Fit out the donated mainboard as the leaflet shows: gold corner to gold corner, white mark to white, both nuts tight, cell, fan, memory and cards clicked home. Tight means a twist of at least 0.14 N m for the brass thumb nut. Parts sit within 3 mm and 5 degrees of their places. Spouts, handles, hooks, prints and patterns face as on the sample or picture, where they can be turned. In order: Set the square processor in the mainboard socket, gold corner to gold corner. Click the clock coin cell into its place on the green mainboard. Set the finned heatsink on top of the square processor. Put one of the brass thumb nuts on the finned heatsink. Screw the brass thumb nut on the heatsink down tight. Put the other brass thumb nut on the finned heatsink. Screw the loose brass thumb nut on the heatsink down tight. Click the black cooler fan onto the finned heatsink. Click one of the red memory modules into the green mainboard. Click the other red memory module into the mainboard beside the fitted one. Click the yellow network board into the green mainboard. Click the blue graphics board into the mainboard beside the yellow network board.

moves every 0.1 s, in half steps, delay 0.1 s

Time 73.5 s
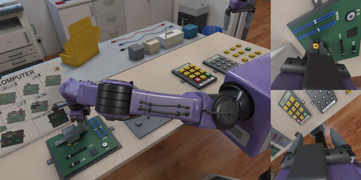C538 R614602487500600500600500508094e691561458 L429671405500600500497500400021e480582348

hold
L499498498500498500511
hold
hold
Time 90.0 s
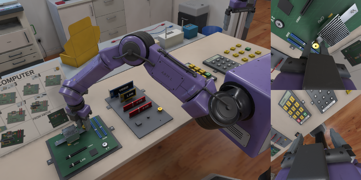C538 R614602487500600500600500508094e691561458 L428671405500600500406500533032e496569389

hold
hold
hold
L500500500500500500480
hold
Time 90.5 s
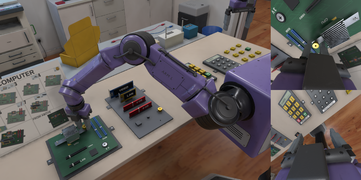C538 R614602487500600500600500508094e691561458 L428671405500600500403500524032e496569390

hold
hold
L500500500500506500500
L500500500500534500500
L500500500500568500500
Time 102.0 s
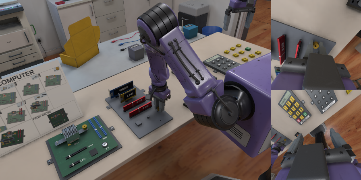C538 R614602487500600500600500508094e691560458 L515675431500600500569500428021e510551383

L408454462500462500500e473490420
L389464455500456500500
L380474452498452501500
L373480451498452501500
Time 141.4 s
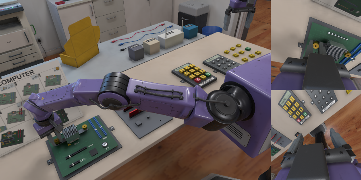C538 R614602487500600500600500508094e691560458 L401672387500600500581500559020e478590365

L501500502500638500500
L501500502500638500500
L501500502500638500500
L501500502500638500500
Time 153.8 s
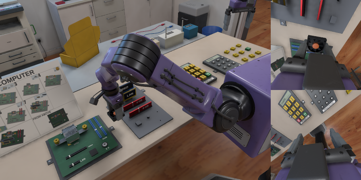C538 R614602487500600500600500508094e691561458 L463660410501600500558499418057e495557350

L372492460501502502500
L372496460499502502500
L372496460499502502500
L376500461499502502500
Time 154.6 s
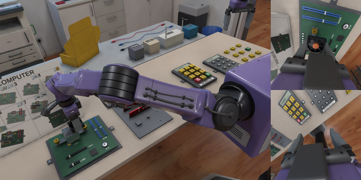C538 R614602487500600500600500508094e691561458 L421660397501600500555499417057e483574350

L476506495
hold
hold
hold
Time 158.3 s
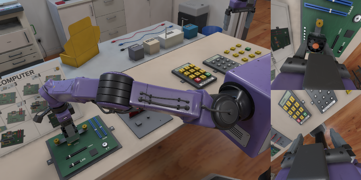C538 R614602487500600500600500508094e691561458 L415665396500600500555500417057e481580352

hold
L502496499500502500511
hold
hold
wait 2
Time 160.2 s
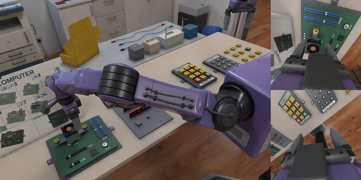C538 R614602487500600500600500508094e691560458 L425657400500600500554501416068e485571349

L622506556e528456509
L623510558e526460517
L623512558e526462526
L623514558e527466534
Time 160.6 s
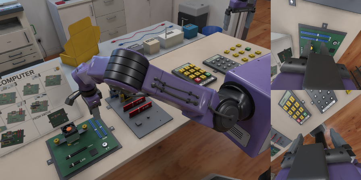C538 R614602487500600500600500508094e691560458 L445658410499600500555501416034e490563351

L622514556e526468540
L621516559
L621520557
L618526555
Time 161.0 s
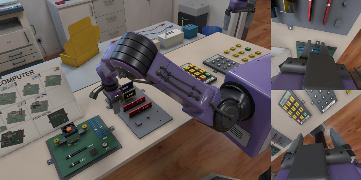C538 R614602487500600500600500508094e691560458 L466660420499600500555501416034e495556357

L614528555
L599528548
L580526537
L551520525
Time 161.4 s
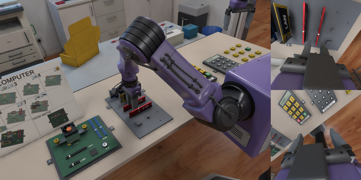C538 R614602487500600500600500508094e691560458 L486665429499600500555500416034e500553369

L527514513
L512508505
hold
hold
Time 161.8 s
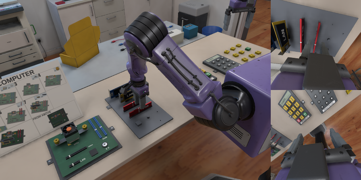C538 R614602487500600500600500508094e691560458 L493667432500600500555500416034e502553374

hold
hold
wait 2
L498502501499498498484
L498508501
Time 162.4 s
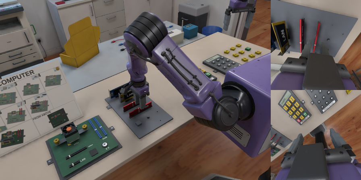C538 R614602487500600500600500508094e691560458 L493668432500600500555500416032e502553374

L501522502
L500534500
L500538500
L500534500
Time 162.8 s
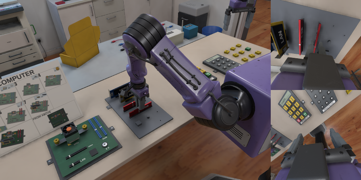C538 R614602487500600500600500508094e691560458 L493671432501600500555499417018e501554375

L500524500
L500514500
hold
hold
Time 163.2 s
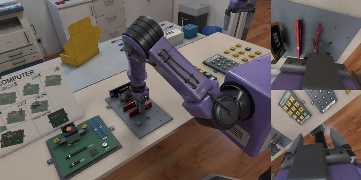C538 R614602487500600500600500508094e691560458 L493676432501600500555500417018e500556378

hold
L500500500500500500482
hold
hold
hold
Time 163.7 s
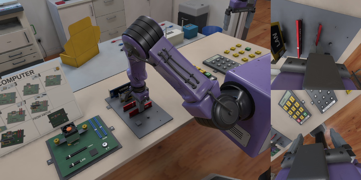C538 R614602487500600500600500508094e691560458 L493675432501600500555499417005e500557378

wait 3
L500496500
L500488500
L500478500
L498464499500498500500
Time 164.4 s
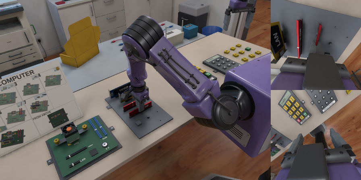C538 R614602487500600500600500508094e691560458 L493675432501600500555499417005e500556378

L493452496500494500500e505482465
L481450491500484500500
L468456484500474500500
L457468479500464500500
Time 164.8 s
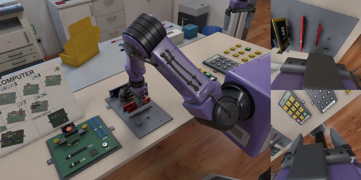C538 R614602487500600500600500508094e691561458 L491667431500600500560500420005e501553373

L449478475500458500500
L444486472500454500500
L442490473500452500500
L442492473498452501500
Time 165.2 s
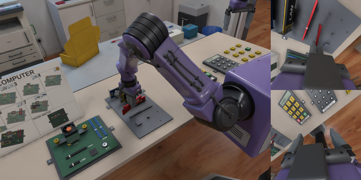C538 R614602487500600500600500508094e691561458 L482663427501600501578500437005e502552369

L442496473498452501500
L442500473498452501500
L442502473501452502500
L442502471501452502500
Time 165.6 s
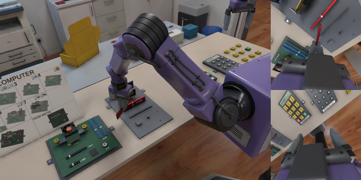C538 R614602487500600500600500508094e691561458 L472663423501600500592499462005e502551368

L444502471501452502500
L444502471500452500500
L442502473500452500500
L442502473500452500500
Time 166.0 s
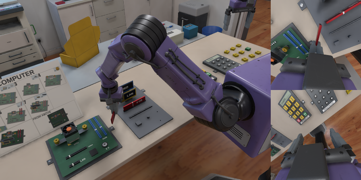C538 R614602487500600500600500508094e691561458 L463663418500600500599500486005e501552368

L442502473500452500500
L444504472501452502500
L444504472501452502500
L442504473499452502500
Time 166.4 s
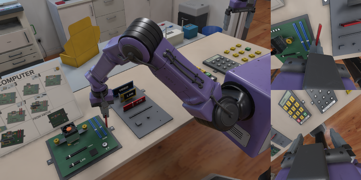C538 R614602487500600500600500508094e691561458 L452664413500600501598500519005e499554368

L444506472500454500500
L447510474500456500500
L453516476500462500500
L464524483500470500500
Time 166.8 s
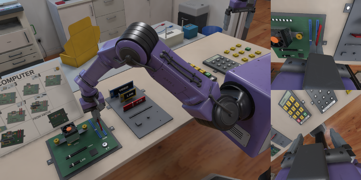C538 R614602487500600500600500508094e691561458 L444665409500600501591500542005e496557370

L478528490500480500500
L488526495
L495516497
L500508500
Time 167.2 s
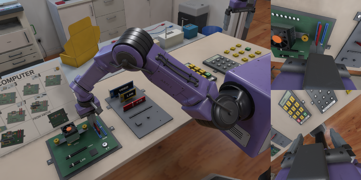C538 R614602487500600500600500508094e691561458 L438669407500600500583500555005e494561371

hold
hold
L500500500
hold
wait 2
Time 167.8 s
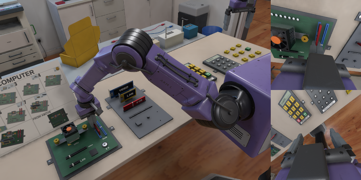C538 R614602487500600500600500508094e691561458 L439670407500600500584500555005e493562372

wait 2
L500500500
L500504500
L500510500
L500514500
L500518500
L500520500
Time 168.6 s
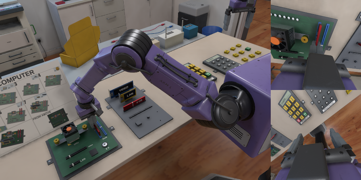C538 R614602487500600500600500508094e691561458 L438671407500600500584500555005e493562372

L502520499
L502520499
hold
hold
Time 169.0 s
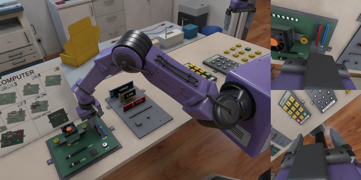C538 R614602487500600500600500508094e691560458 L438673407499600501583501555005e492563373

hold
hold
L499518498
L499522498
L499528498
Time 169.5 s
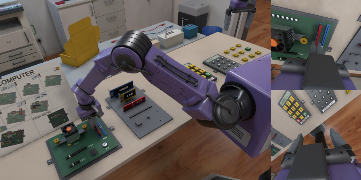C538 R614602487500600500600500508094e691561458 L438673407499600500583501555005e492563373

L501532498
L501536498
L501538498
L501540498
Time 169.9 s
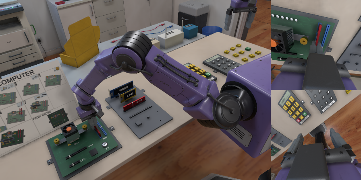C538 R615602487500600500600500508094e691560458 L438674407499600500584501555005e492564373

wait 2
L501530498e491510492
L501518498e495504489
L501508498
L501498498
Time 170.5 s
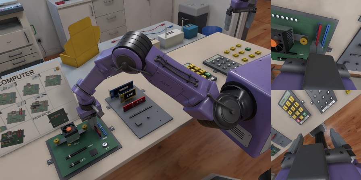C538 R615602487500600500600500508094e691561458 L438674407498600500584501555005e492564372

L502496499
hold
hold
L502496499500500500510
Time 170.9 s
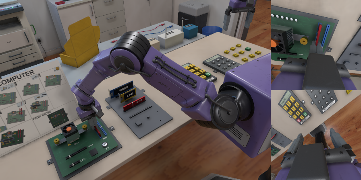C538 R614602487500600500600500508094e691561458 L438674407499600501584500555005e492563371

hold
hold
hold
hold
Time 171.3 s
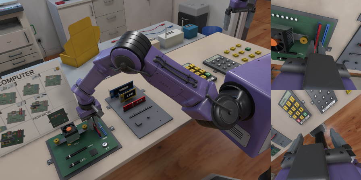C538 R614602487500600500600500508094e691561458 L439673407499600501584500555015e492563371

hold
hold
L500496500
L500490500
L500476500
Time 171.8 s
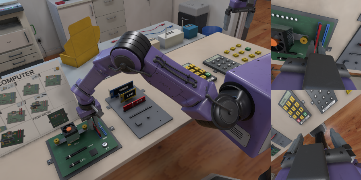C538 R614602487500600500600500508094e691561458 L439673407499600501583500555015e492563371

L505464503500504500500
L511458509500512500500
L521458517500520500500
L533470526500530500500
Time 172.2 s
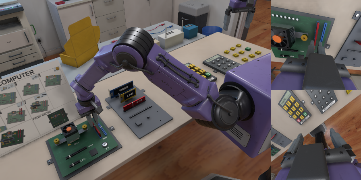C538 R614602487500600500600500508094e691561458 L440667408499600501585500552015e494560370

L541484532500538500500
L544494535498544501500
L547498539498546501519
L547498539500546500500
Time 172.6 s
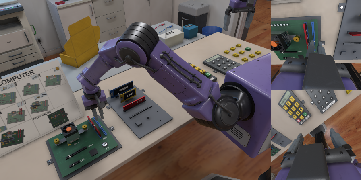C538 R614602487500600500600500508094e691561458 L446664413499600500595501531015e497557370

L549498540499546498500
L548498538499548498500
L548498538500548500500
L548500538500548500500
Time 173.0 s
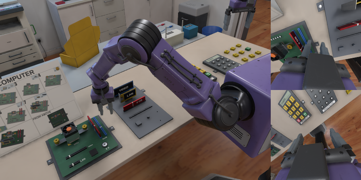C538 R614602487500600500600500508094e691561458 L455664420500600500600500504034e498556371

L548500538500546500500
L548500538500546500500
L548500538500546500500
L549500540502546499500
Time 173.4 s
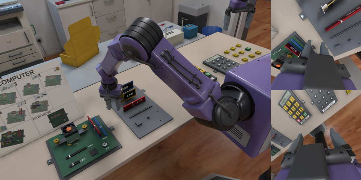C538 R614602487500600500600500508094e691561458 L462664425500600500598500479034e499555372

L549500540499546498500
L548500538499546498500
L548502538500548500500
L548506538502548499500
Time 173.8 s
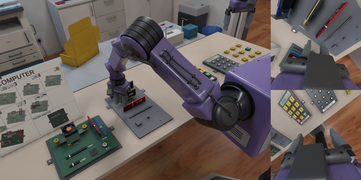C538 R614602487500600500600500508094e691561458 L471664433500600500587500450034e500555374

L548508538502546499500
L546510537500546500500
L546512537500544500500e493514519
L539512533500538500500
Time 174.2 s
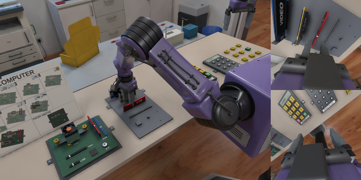C538 R614602487500600500600500508094e691561458 L480665439500600500569500428034e500557377

L533512526500530500500
L519510515500518500500
L510508507502510499500
hold
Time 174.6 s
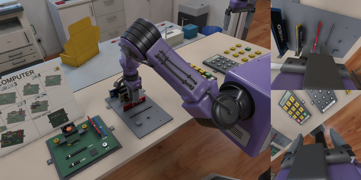C538 R614602487500600500600500508094e691560458 L485667443500600500556500417034e499559380

hold
L500500500500500500500
hold
hold
hold
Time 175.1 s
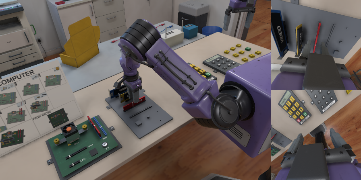C538 R614602487500600500600500508094e691560458 L485668444500600501555500417034e499559380

hold
hold
L500502500500500500484
L502508499
L502522499
